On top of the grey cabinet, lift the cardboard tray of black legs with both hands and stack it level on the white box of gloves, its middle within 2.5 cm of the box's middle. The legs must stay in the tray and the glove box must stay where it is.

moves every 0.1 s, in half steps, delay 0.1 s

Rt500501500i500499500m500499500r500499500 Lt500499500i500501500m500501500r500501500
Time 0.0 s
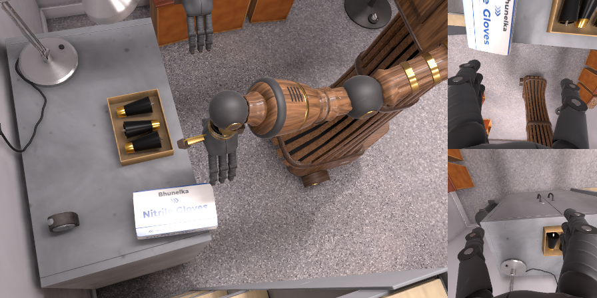C569 R511728421500600500529500404126t500425645i523574647m500574647r477574647e586698452 L527728331500600500471500596126t500576645i523426647m500426647r477426647e606691355

R499502497497498501500t500509500i500491500m500491500r500491500 L497502505499506502500t500491500i500509500m500509500r500509500
R493506492492498503500t500512500i500488500m500488500r500488500 L492508512497512505500t500488500i500512500m500512500r500512500
R486514484485496503500t500511499i500489499m500489499r500489499 L483514520495524511500t500489500i500511500m500511500r500511500
R479522476478492504500t500508499i500490499m500490499r500490499 L473520527493536514500t500491500i500511500m500511500r500511500
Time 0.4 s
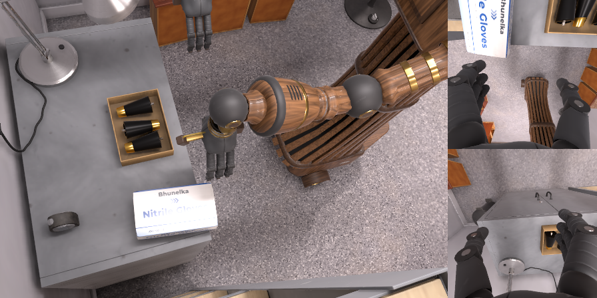C569 R509729419499600494531495405109t500435645i523562647m500562647r477562647e585698453 L525730333496600498481501598110t500565645i523438647m500438647r477438647e607692358

R474528471472490506500t500507500i500489500m500489500r500489500 L470526532489542517500t500493500i500511500m500511500r500511500
R472530468470490507500t500506500i500488500m500488500r500488500 L468530536488546519500t500494500i500511500m500511500r500511500
R471530465470490507500t500507500i500488500m500488500r500488500 L468528533486548518500t500494500i500511500m500511500r500511500
R469528464468492506500t500507500i500488500m500488500r500488500 L468526531485548517500t500493499i500511500m500511500r500511500
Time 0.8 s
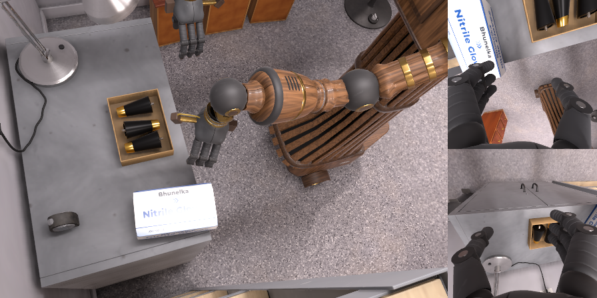C569 R502736411495595470539474412086t500443645i523547646m500547646r477547646e583699458 L516736341480598493518511598088t500557646i523452647m500452647r477452647e609697364

R471528465468492506500t500508499i500488500m500488500r500488500 L471526530484548519500t500492499i500511500m500511500r500511500
R472530468470492507500t500509499i500488500m500488500r500488500 L472526528484546519500t500491500i500511500m500511500r500511500
R473530469469490509500t500510500i500488500m500488500r500488500 L475526528482546518500t500491500i500512500m500512500r500512500
R475528469467492508500t500511500i500488500m500488500r500488500 L475524528482546518500t500490500i500512500m500512500r500512500
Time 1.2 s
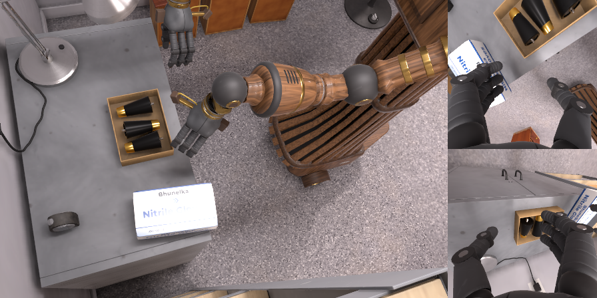C569 R496743403494586449546457422063t500453645i523533647m500533647r477533647e580698462 L510742347464593491549527583065t500548645i523465647m500465647r477465647e613702371

R479524471469494509500t500511500i500488500m500488500r500488500 L476524526481546520500t500490500i500512500m500512500r500512500
R482522473468494510500t500511500i500488500m500488500r500488500 L476524526479544519500t500490500i500513500m500513500r500513500
R484522474468494510500t500512500i500495500m500495500r500495500 L476522526478544518500t500489500i500512500m500512500r500512500
R486518475470496511500t500512500i500495500m500495500r500495500 L477520524477544520500t500488500i500506500m500506500r500506500
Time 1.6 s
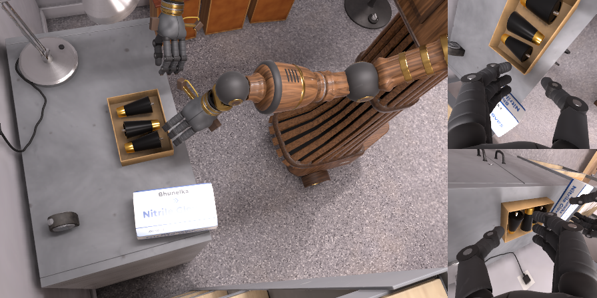C569 R492747397492573432552445435041t500463645i523522647m500522647r477522647e578697465 L505747352451587491566544561043t500538645i523478647m500478647r477478647e616706375

R488514480472498511500t500512500i500497500m500497500r500497500 L480520521479540519500t500488500i500504500m500504500r500504500
R489512486478500509500t500512500i500497500m500497500r500497500 L485516517483532516500t500487500
R492506489483502507500t500503499i500497499m500497499r500497499 L489512512486524511500t500493499
R497504492489502503500t500510497i500493498m500493498r500493498 L494508508490516506500t500493498i500505499m500505499r500505499
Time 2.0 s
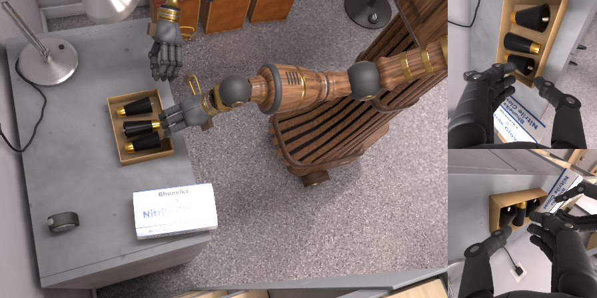C569 R490750393488559420556438445026t500475645i523518646m500518646r477518646e576695466 L500750356439579493573559534026t500525645i523482647m500482647r477482647e620709377

R500502496495500502500t500502500i500499500m500499500r500499500 L495504504495508504500t500495500i500501500m500501500r500501500
Rt500509497i500497499m500497499r500497499 Lt500495499i500503499m500503499r500503499
Rt500501501i500503501m500503501r500503501 Lt500489497i500505498m500505498r500505498
Rt500503500i500499500m500499500r500499500 Lt500499500i500500499m500500499r500500499
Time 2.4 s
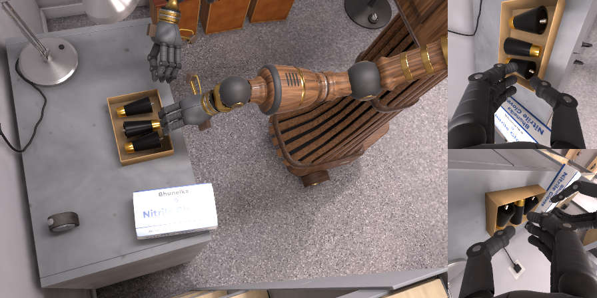C569 R490750393487558419557438446018t500481643i523516646m500516646r477516646e576695466 L500751357438578494573561532014t500517643i523486646m500486646r477486646e620709377

Rt500507498i500497499m500497499r500497499 Lt500500501i500497501m500497501r500497501
Rt500499501i500502501m500502501r500502501 Li500496501m500496501r500496501
Ri500503501m500503501r500503501
R503500499
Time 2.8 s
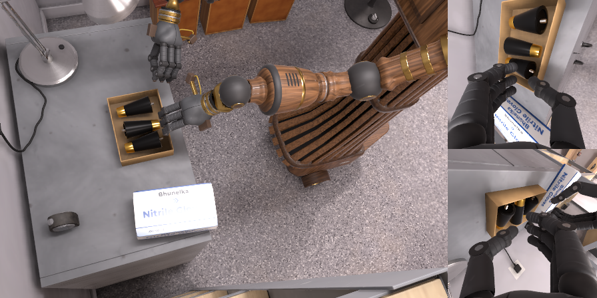C569 R490750393487558419557438446018t500481644i523517646m500517646r477517646e576695466 L500751357438578494573560532019t500519645i523483646m500483646r477483646e620709377

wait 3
R500498500
L502498501
Re504510502
R502498501
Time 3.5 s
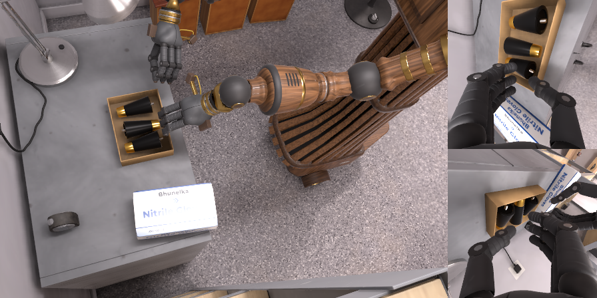C569 R490750392487558419557437446020t500480645i523518647m500518647r477518647e576696466 L500751357438578494573560532019t500519645i523482646m500482646r477482646e620710377

Re505520503 L500498500e499512502
Re504520502 Le497514501
Re504524500 Le499516502
Re504524500 Le497516501
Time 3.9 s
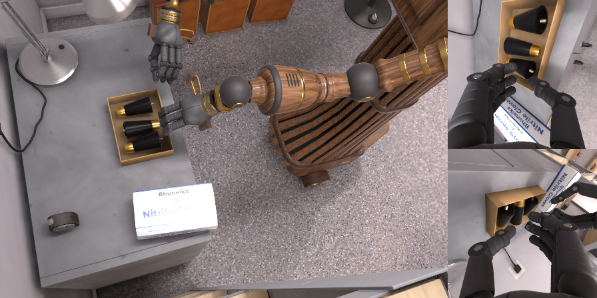C569 R490750393488558420557437446020t500480645i523518647m500518647r477518647e577700467 L500751357438578494573560532019t500519645i523482646m500482646r477482646e620713378

R500498500e504528500 Le497520501
Re504530502 Le497522501
Re504530502 Le497522501
Re504532500 Le496524503
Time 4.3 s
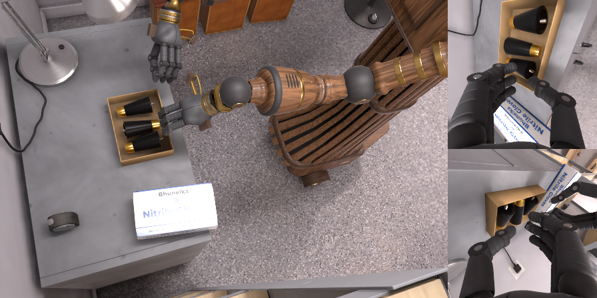C569 R490750392487558420557438446020t500480645i523518647m500518647r477518647e578706467 L500751357438578494573560532019t500519645i523482646m500482646r477482646e619717378

Re504534502 L500496500e495526502
Re502536501 Le495528502
Re502536501 Le493528501
Re500538500 Le493530501
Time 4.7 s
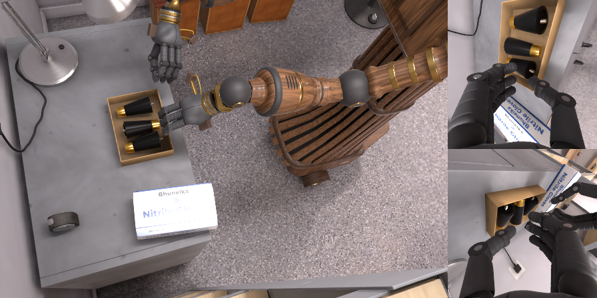C569 R490750393487558420557438446020t500480645i523518647m500518647r477518647e579714467 L500751357438578494573561532019t500519645i523482646m500482646r477482646e618723378

Re500538500 Le493532501
Re498538499 Le491532500
Re498538499 Le491532500
Re498538499 Le489532499
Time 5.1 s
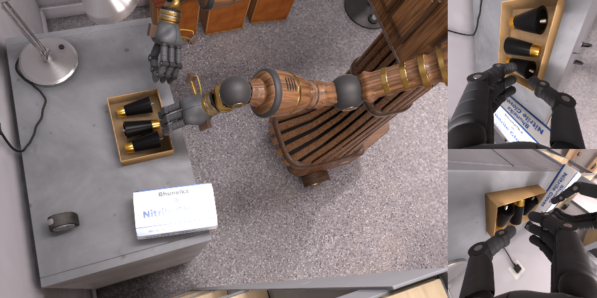C569 R490750393487558420557438446020t500480645i523518647m500518647r477518647e578723467 L500751357438578494573561532019t500519645i523482646m500482646r477482646e616730378

Re496538498 Le489532499
Re496536498 Le489532499
R500498500e495536497 Le487530498
Re495536497 Le487530498
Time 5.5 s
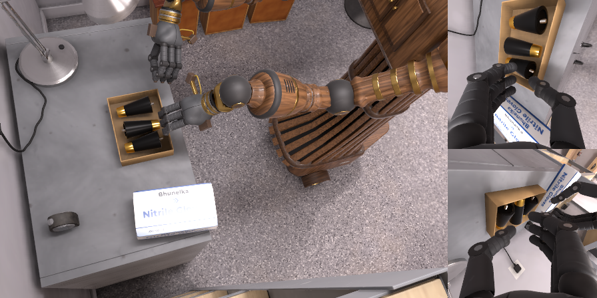C569 R490750392487558420557438446020t500480645i523518647m500518647r477518647e577731466 L500751357438578494573561532019t500519645i523482646m500482646r477482646e613737378

Re495534497 Le487530498
Re494532499 Le487528498
Re492532498 Le487526498
Re492532498 Le487528498
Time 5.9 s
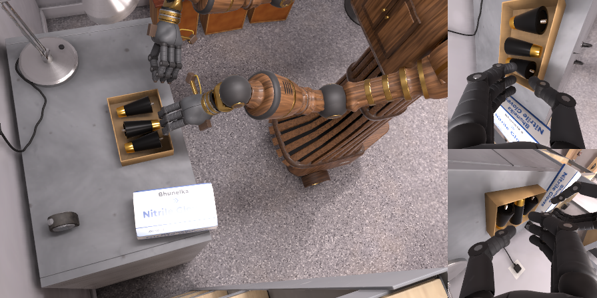C569 R490750392487558420557438446020t500480645i523518647m500518647r477518647e576738465 L500751357438578494573561532019t500519645i523482646m500482646r477482646e611744378

Re492532498 Le486526497
Re492530498 Le486526497
Re490530497 Le486524497
Re490530497 Le486524497
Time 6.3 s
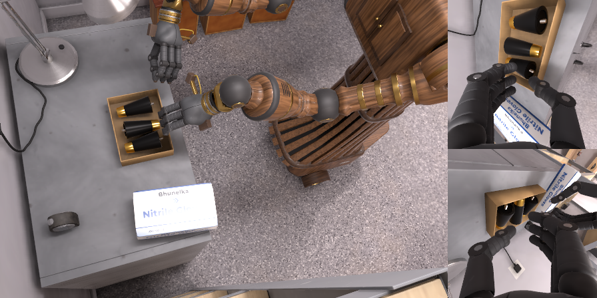C569 R490750392487558420557438446020t500480645i523518647m500518647r477518647e574745465 L500751357438578494573561532019t500519645i523482646m500482646r477482646e607749377

Re490528497 Le486524497
Re490526497 Le487524495
Re490526497 Le487522495
Re490526497 Le487522495
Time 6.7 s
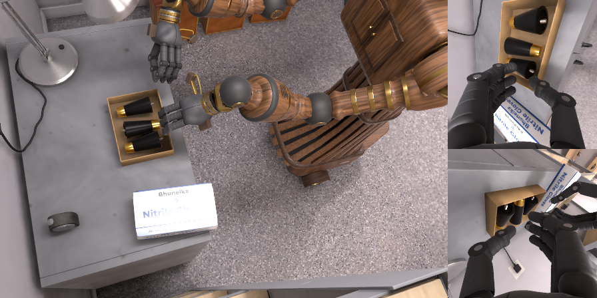C569 R490750392487558420556437446020t500480645i523518647m500518647r477518647e572751464 L500750357438578494573561532019t500519645i523482646m500482646r477482646e604755376

Re490526497 Le487522495
Re490526497 Le487522495
Re490524497 L500500500e485520495
Re490524497 Le487520495
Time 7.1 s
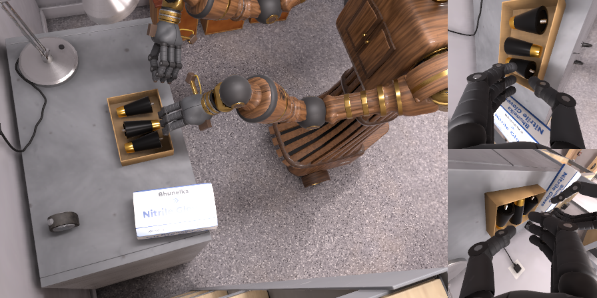C569 R490750392487558420557438446020t500480645i523518647m500518647r477518647e569756463 L500750357438578494573561532019t500519645i523482646m500482646r477482646e601759375

Re490520497 Le488516496
Re492516498 Le491514495
R502500501e494514499 Le491512495
Re494514499 Le493512496
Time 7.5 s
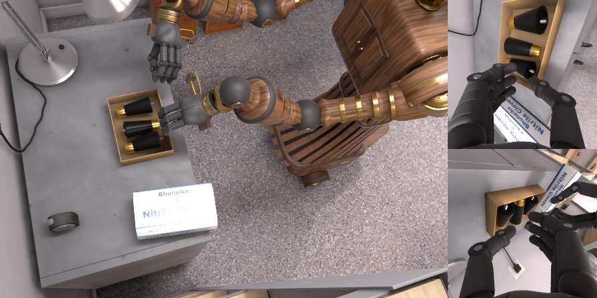C569 R490749392487558419557438446020t500480645i523518647m500518647r477518647e567760463 L500751357438578494573561532019t500519645i523482646m500482646r477482646e598762374

R500500500e494512499 Le493510496
Re495510497 Le495510497
hold
Re498508499 L502500501e496508498
